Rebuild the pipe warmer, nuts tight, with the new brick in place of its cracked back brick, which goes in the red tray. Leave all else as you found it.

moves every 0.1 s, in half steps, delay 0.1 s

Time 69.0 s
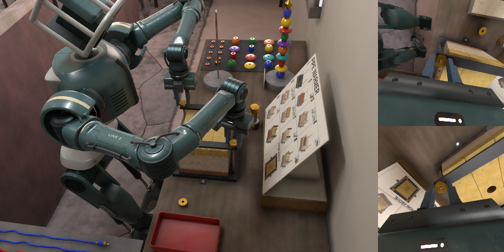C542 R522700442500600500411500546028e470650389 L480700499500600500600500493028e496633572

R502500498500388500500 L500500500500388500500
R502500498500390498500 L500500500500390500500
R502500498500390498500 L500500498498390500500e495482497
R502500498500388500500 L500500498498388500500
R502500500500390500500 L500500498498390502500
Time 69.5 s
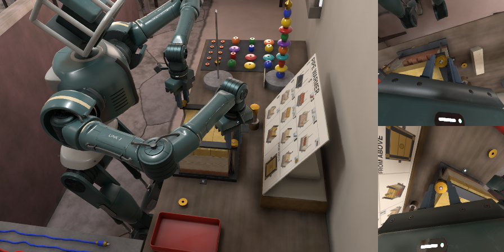C542 R522700442500600500416500446028e470651388 L480700499501600500556500583028e494628571

R502500500500390498500 L500500498498390502500e491480498
R502500500500390498500 L500500498498390500500
R502500500500390500500 L502500498498390500500
R502500500500390500500 L502500498498390500500e493478495
R502500500502396500510 L502500498498396500511
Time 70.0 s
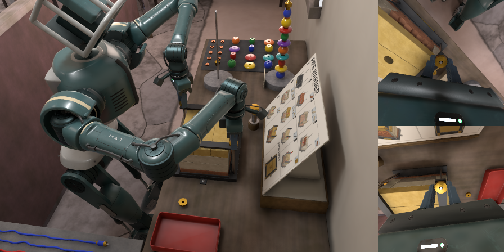C542 R522700442500600500504500400028e470652389 L480700499500600501457499590027e493623570

R502500500502434500500 L502500498498436500500
L502500498498478500500
hold
R498500500500508500500 L500500502500508500500
R500500500500546500500 L500500502500546500500
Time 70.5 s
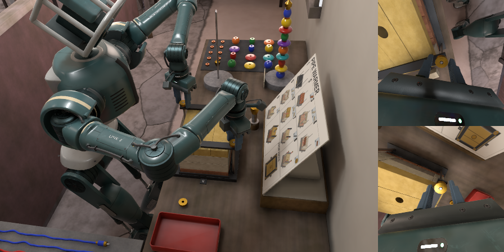C542 R523700442500600500541500409038e470652388 L480700499500600500426500567038e492620569

R500500500500588500500 L500500500500588498500
R500500500498606500500 L500500500502606498500e507516503
R500500500498610500500 L500500500502610500500
R500500500500612500500e500494500 L500500500502612500500
R500500500502612500500 L500500500500610500500
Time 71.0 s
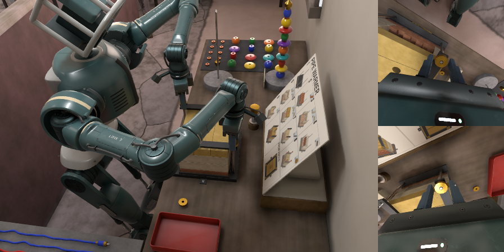C542 R523700442500600499459500409038e470652389 L480700499500600500502500600038e493624570

R500500500500610500500 L500500500500610500500
R500500500500610502500 L500500500502610500500
R500500500500610500500 L500500500502610498500e502514502
R500500498500610500500e500494500 L500500500500610498500
R500500500500610500500 L500500500500610500500
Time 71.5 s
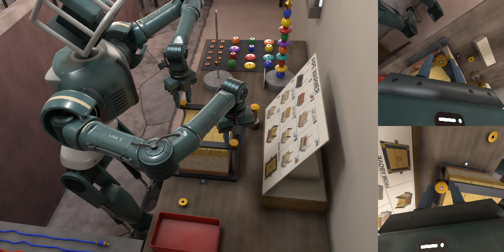C542 R523700442500600500401500490038e470651389 L480700499500600500588500548038e495629571

R500498500500612500500 L500500500502612500500
R500502500500610500500 L500502500502610500500
R500500500500610500500 L500500500502610500500e503512504
R500500500500610500500 L500500502500610500500
R500500500500610500500 L500500500500610500500
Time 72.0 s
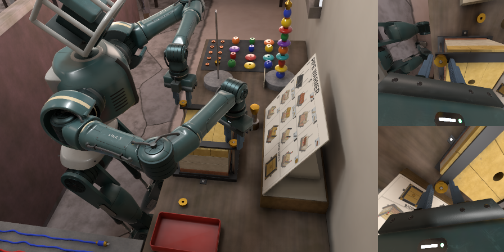C542 R523700442500600500441500581038e470650388 L480700499500600500586500448038e496634572

R500500500500610500500 L500500500502610500500e504512499
R500500500500610500500e498488498 L500500500502610498500
R500500500500610500500 L500500500500610500500
R500498500500610500500 L500500500500610500500
R500500500500610500500 L500500500502610500500e504510499
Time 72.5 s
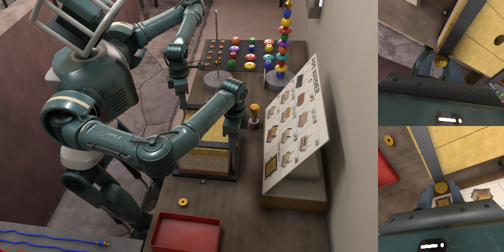C542 R522700442500600500540500591038e470649388 L480700499500600500498500400038e497638572

R500500500500612500500 L500500500502610500500
R500500500500610502500 L500500500502610500500
R500500500500610502500 L500502500502610500500e504512499
R500500500500612500500 L500502500500612500500
R500500500500602500500 L500500500500602498500
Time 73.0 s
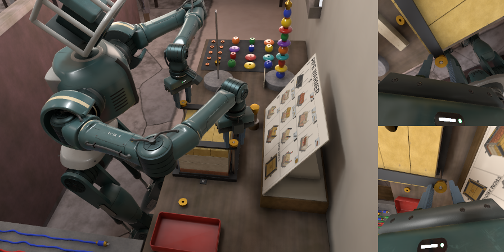C542 R523700442500600500599500511038e470648388 L480700499500600500413500451038e498641572

R500500500500564500500 L500500500500564498500
L500500500
hold
R500500500500500500480 L500500500500500500480
hold
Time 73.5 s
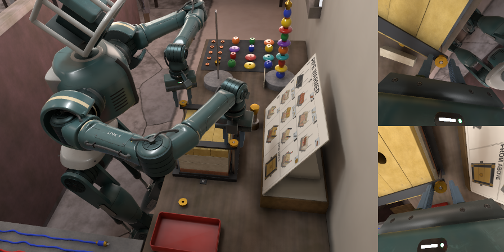C542 R523700442500600500596499472038e470648388 L480700499500600500401500488038e498644572

hold
hold
hold
hold
R502500500500454500500 L500500500500454500500e498486498
R502500500500406500500 L500500500500406500500
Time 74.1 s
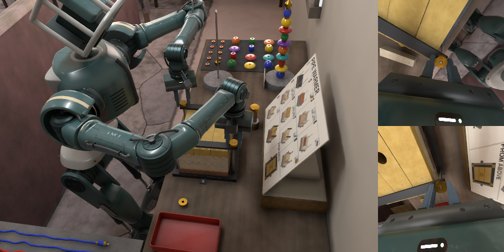C542 R522700442500600500597500476027e470648388 L480700499500600500401500484028e498644572

R502500500500390500500 L500500500500390502500
R502500500500390500500 L500500500498390502500e496484501
R502500500500388500500 L500500500498390500500
R502500500500388500500 L500500500498390500500
R502500500500390500500 L500500500498390500500
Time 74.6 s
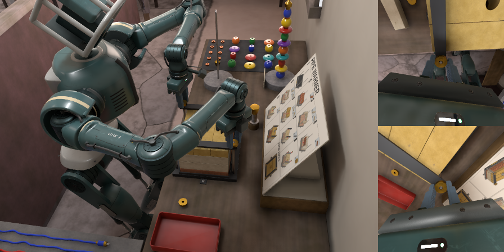C542 R522700442500600500570500571027e470649389 L480700499500600500463501407028e497639572

R502500500502390500500 L500500500498390500500e496486503
R502500500502390500500 L500500500496390501500
R502500500502388498500 L500498500496390501500
R502500500502388498500 L500498498498390500500e496484501
R502500500502390498500 L500498498498390500500
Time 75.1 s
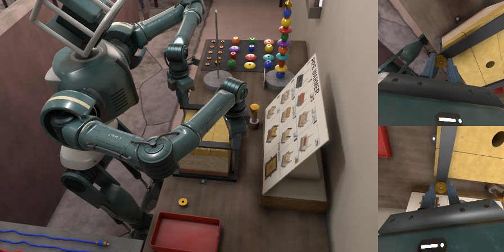C542 R522700442500600500474500597027e470650389 L480700499500600500562500421028e497637572

R502500500502390500500 L500498498498388500500
R502500500500388500500 L500498498498388500500e494478499
R502500500500388498500 L500498498498390500500
R502500500502390500500 L500498498498390500500
R502500500502390500500 L502498498498390500500
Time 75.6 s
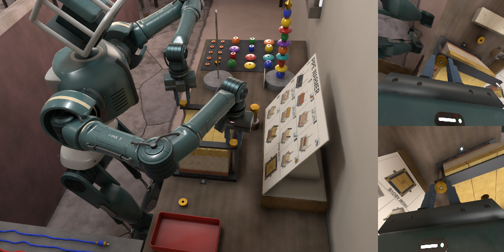C542 R522700442500600500403500526027e470651389 L480700500500600500599500514028e495632572

R502500498502390498500 L502498498498390500500e493480497
R502500498500390498500 L502498498498390500500
R502500500500390498500e500496500 L502498498498390500500
R502500500500388498500 L502498498498388500500
R502500500500388498500 L502498498498390500500e491478498
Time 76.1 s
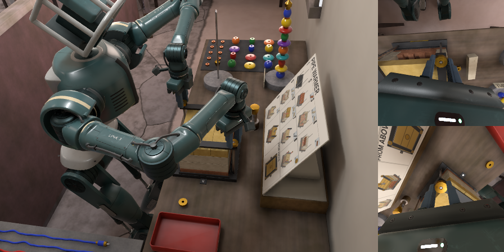C542 R522700442500600500429500430027e470651389 L480700500500600500538500593028e494627571

R502500500500390498500 L502498498498390500500
R502500500502390500500 L502498498498390500500
R502500500502390500500 L502498498498390500500e491478498
R502500500502396498511 L502498498498396500510
R502500500502436498500 L502498498498436498500
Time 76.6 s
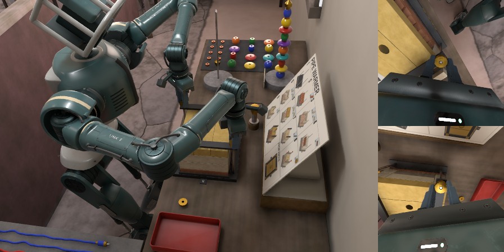C542 R522700442500600500524500403028e470652389 L480700499499600501440499580028e492622570

R500502500500476500500 L502498498498476498500
L498500502500496500500
R500500500500508500500 L498500502500508500500
R500500500500548500500 L500500500500548500500
R500500500500588500500 L500502500502588500500
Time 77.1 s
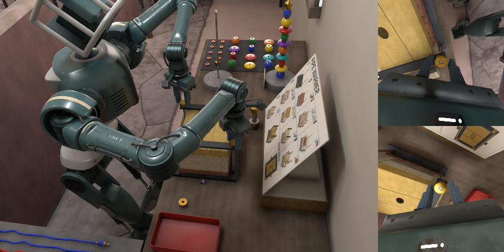C542 R523700442500600500536500407038e470652388 L480699499500600500430500571038e491620570

R500500500500606500500 L500502500502608500500e509518502
R500500500500610500500 L500500500502610500500
R500500500500612500500e498490498 L500500500500610500500
R500500500500612502500 L500500502500610500500
R500498500500610502500 L500500502500612498500e505514503
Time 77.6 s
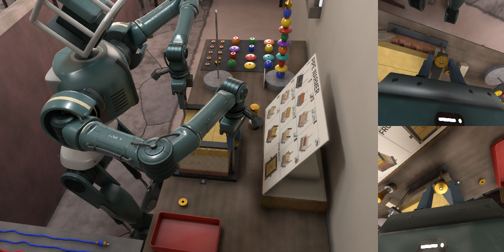C542 R523700442500600500441500420038e470651389 L480700499499600500523500597038e493626571

R500500500500610500500 L500500500502610498500
R498502500500610500500 L500500498502610500500
R500502500500612500500 L500502500502610500500
R500500500500610500500 L500500502500610500500
R500498500500610500500 L500500500500612500500e502514502
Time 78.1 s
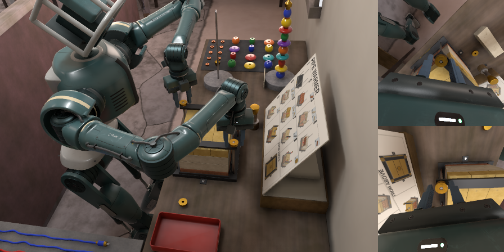C542 R523700442500600500401500511038e470650388 L480700499500600500596500529038e495631571

R500498500500610500500 L500500500500610500500
R500500500500612500500 L500500500502610498500
R500500500500610500500 L500500500502610498500e504512499
R500500500500610500500 L500500500502610500500
R500500500500612500500 L500500500502610500500
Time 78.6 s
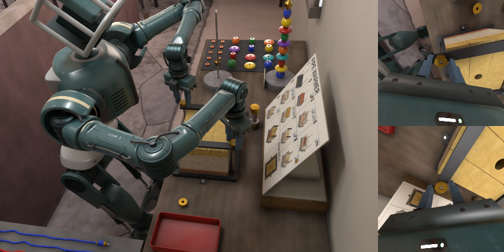C542 R523700442500600500459500591038e470649388 L480699499500600500573500432038e496635572

R500500500500610500500 L500500500500610500500e502512502
R500500500500610500500 L500500500500612500500
R500500500500610500500 L500500500502610500500
R500500500500610502500 L500502500502610500500
R500500500500610502500 L500500500502610500500e502508502
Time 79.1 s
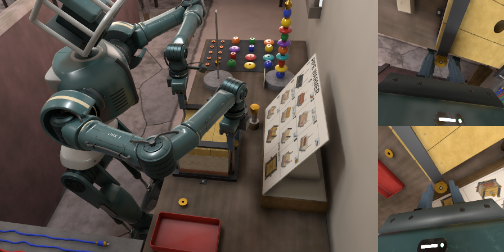C542 R523700442501600500559500581038e470649388 L480699499500600500478500402038e497639572

R500500500500610500500 L500500500502610500500
R500500500500610500500 L500500500502610500500
R500500500500612500500 L500500500500612500500
R500500500500604502500 L500500500500602500500e500506502
R500500500500564500500 L500500500500564500500
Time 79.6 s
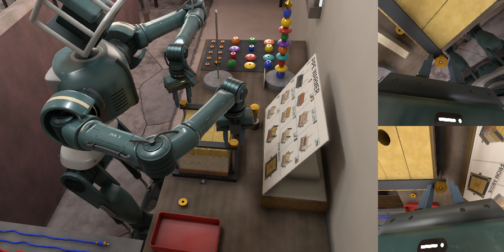C542 R522700442501600500600499491038e470648388 L480699499500600500405499469038e498643572

R500500500500522500500 L500500500
L500500500500504500500
R500500500500500500480 L500500500500500498480
hold
hold
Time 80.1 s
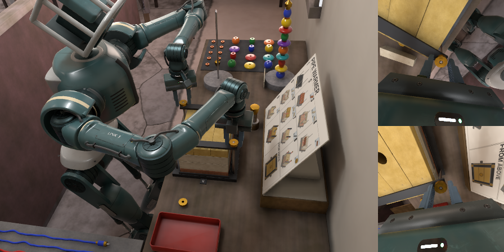C542 R522700442500600500596500472030e470648388 L480699499500600500401500488030e498643573

hold
hold
hold
R502500500500454500500 L500500500500454500500
R502500500500406500500 L500500500500408502500
R502500500500390500500 L500500500500392502500e498486500
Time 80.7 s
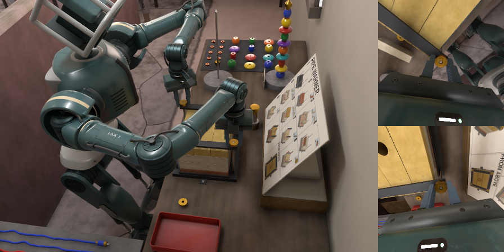C542 R522700442500600500600500495029e470648388 L480699499500600500406500465029e498642572

R502500500500390500500 L500500500498390500500
R502500500500390498500 L500500500498388500500
R502500500500388498500 L500500500498388502500e496486501
R502500500500388500500 L500500500498390502500
R502500500500390498500 L500500500498390500500
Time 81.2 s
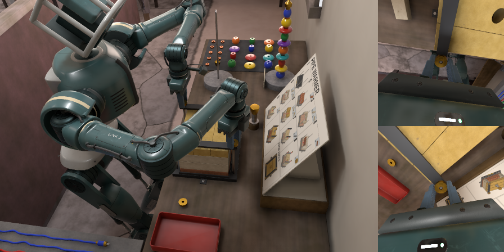C542 R522700442500600500554500584029e470649388 L480699499500600501483501401029e497639572

R502500500500390498500 L500500500498390500500e496486503
R502500500500388500500 L500500500496388501500
R502500500502388500500 L500500498496388499500
R502500500502390498500 L500500498498390498500e496484499
R502500500502390498500 L500500498498390500500
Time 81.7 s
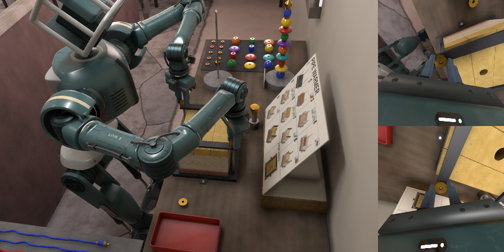C542 R522700442500600500455500589029e470650389 L480699499500600501577501436029e497636572

R502500500500390500500 L500500498498390500500
R502500500500390500500 L500500498498390498500e494480499
R502500500502388498500e497492496 L500500498498390498500
R502500500502388498500 L502500498498390500500
R502500500500390500500 L502500498498388500500
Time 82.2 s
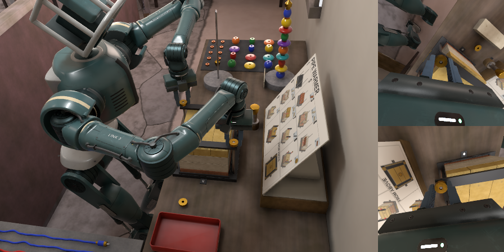C542 R522700442500600500400500505029e470650388 L480699500500600500594500534029e495631572

R502500500500390498500 L502500498498388500500e493480497
R502500500500388498500 L502500498498390500500
R502500500500388498500 L502500498498390500500
R502500500500390500500 L502500498498388500500e491480498
R502500500500390500500 L502500498498390500500
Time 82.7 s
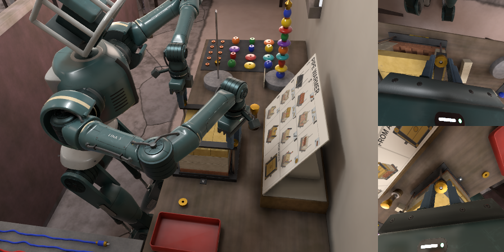C542 R522699442500600500445500416029e470651389 L480699499500600501518499598029e494626571

R502500500502390498500 L502500498496390499500
R502500500502388498500 L502500498496390499500
R502500500500396500510 L502498498498398500510e491478496
R502500500500436500500 L502500498498436500509
L500500500
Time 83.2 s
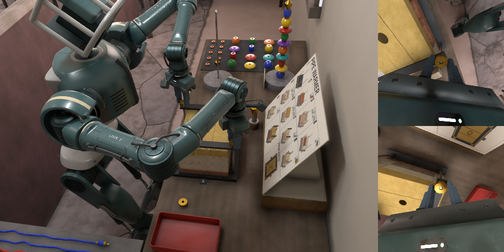C542 R523699442500600499538499408036e470651389 L480699499500600501429499570036e492621569

R498500500502496500500 L498500502500496500500
R498500500500508500500 L500498500500506500500
R500500500500546500500 L500500500500546500500
R500500500500588500500 L500500500500588500500
R500500500500606500500 L500502500500606500500e507518505
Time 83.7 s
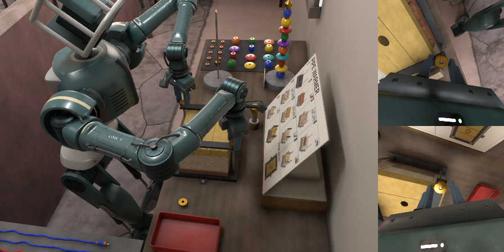C542 R523699442500600500520500402039e470651388 L480699499500600500443500582038e492621570

R500500500500610500500 L500500500502610498500
R500500500500610500500 L500500500502612498500
R500500500500610502500 L500500500500610500500
R500500500500610502500 L500500500500610500500
R500500500500610500500 L500500502502610498500e505514503
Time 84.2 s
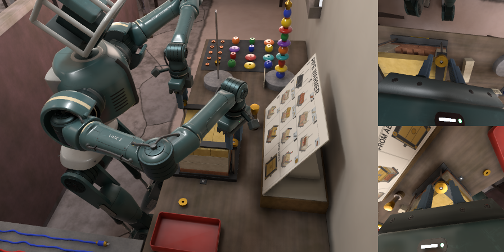C542 R523699442500600500425500434039e470651389 L480699499500600500543500590038e494627571

R500500500500610500500 L500500500502608498500
R500500500500610500500 L500500500502608500500
R500500500500610500500e498490498 L502502500500610500500e504518501
R500500500500610500500 L500502500500610500500
R500498500500612500500 L500500500502612500500
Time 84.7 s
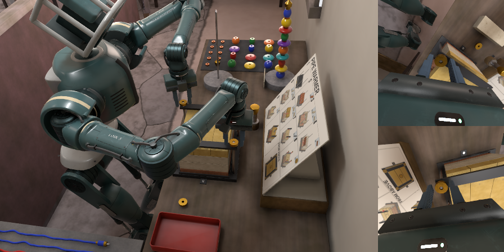C542 R523699442500600500405500531039e470650388 L480699499500600500600500509038e495631572

R500500500500610500500 L500500500502610500500e504512501
R500500500500610500500 L500500500502610500500
R500500500500610500500 L500500500500610500500
R500500500500610500500 L500500500500610500500
R500500500500610500500 L500500502502610500500e502510502
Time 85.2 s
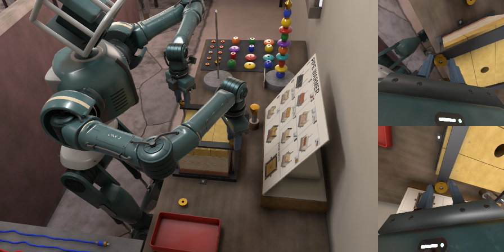C542 R523699442501600500478500598039e470649388 L480699499500600500558500419038e497636572

R500500500500610502500 L500500500502610500500
R500500500500610502500 L500500500502610500500
R500500500500610500500 L500500500500610500500e502512502
R500500500500610500500 L500500500500610500500
R500500500500610500500 L500500500500610498500
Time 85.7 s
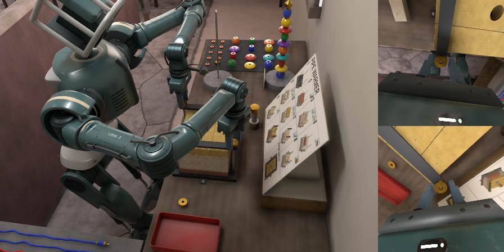C542 R523699442500600500573500568039e470649388 L480699499500600500459500409038e497639572

R500500500500604500500 L500500500502604498500e502508502
R500500500500564500500 L500502500502564500500
hold
L500500500
R500500500500500500479 L500500500500500500480
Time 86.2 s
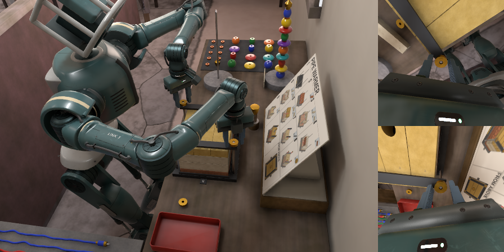C542 R523699442501600500599499515039e470648388 L480699499500600500415500448038e498642572

hold
hold
hold
hold
hold
R502500500500454500500 L500500500500454500500
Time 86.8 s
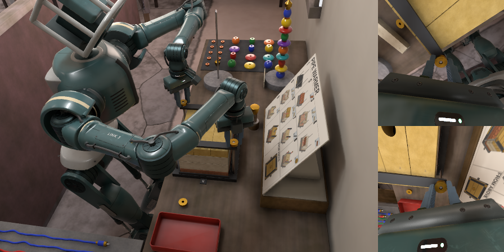C542 R522699442501600500599499515028e470649388 L480699499500600500415500448028e498642572

R502500500500406500500 L500500500498406500500
R500500500500390500500 L500500500498390500500e496484503
R500500500500390500500 L500500500498390500500
R500500500500392498500 L500500500498392500500
R500500500500390498500 L500500500498390500500e496486501
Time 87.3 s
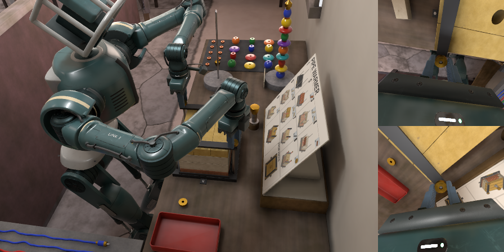C542 R523699442500600500553500585027e470649388 L480699499500600500484501401028e497639572

R500500500500390500500 L500500500498390500500
R500500500500388500500 L500500500498390500500
R500500500500390498500 L500500498498390500500e496486503
R500500500500390498500 L500498498498388500500
R500500498500390500500 L500498498498390498500
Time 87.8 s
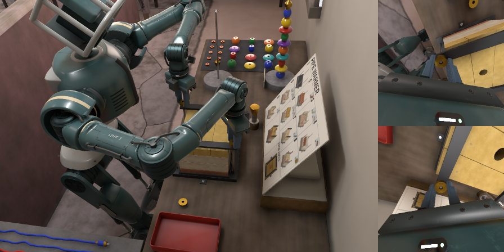C542 R523699442500600500454500589027e470650389 L480699500500600501577501437028e497635572

R500500498500390500500e500496498 L500498498498390498500e494482501
R500500498500390498500 L500498498498390500500
R502500498500390498500 L500498498498390500500e494480499
R502500498500390500500 L502498498498390500500
R502500498500390500500 L502498498498390500500
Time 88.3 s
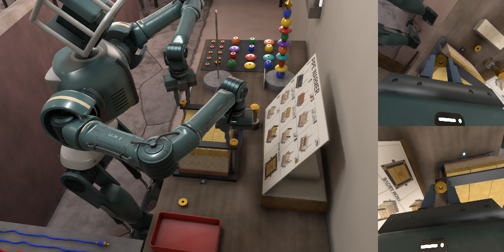C542 R522699443500600500400500505027e470650389 L480699500500600500594500535028e495631572

R502500498502390498500 L502498498498390500500e493480497
R502500498502388498500 L502498498498390500500
R502500498500390498500 L500498498500390500500
R502500498500390498500 L500498498498390500500e491478496
R502500498500390498500 L500500500498390500500
